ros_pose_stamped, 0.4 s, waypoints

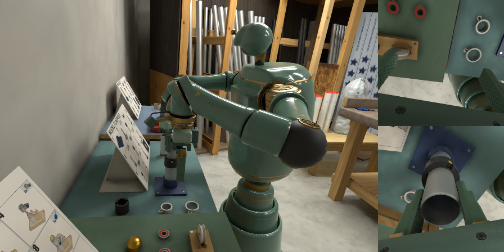R 421 89 190, -1 0 -100, -70 -72 0, 41. L 401 354 257, -1 0 -100, 0 -100 0, 110. Base. Camera 433 919 575, -8 -94 -33, -100 6 7
right_pose: {position: {x: 0.4205, y: 0.0891, z: 0.1902}, orientation: {x: 0.927, y: -0.376, z: -0.003, w: 0.001}}
right_gripper: {position: 0.0407}
left_pose: {position: {x: 0.4012, y: 0.3545, z: 0.2568}, orientation: {x: 1.000, y: -0.001, z: -0.003, w: 0.001}}
left_gripper: {position: 0.1100}
base: {forward: 0.0000, left: 0.0000, turn_left: 0.000}

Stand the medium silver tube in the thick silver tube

right_pose: {position: {x: 0.4209, y: 0.0893, z: 0.1878}, orientation: {x: 0.927, y: -0.376, z: -0.003, w: 0.002}}
right_gripper: {position: 0.0674}
left_pose: {position: {x: 0.4016, y: 0.3547, z: 0.2574}, orientation: {x: 1.000, y: -0.001, z: -0.003, w: 0.001}}
left_gripper: {position: 0.0790}
base: {forward: 0.0001, left: -0.0001, turn_left: 0.000}
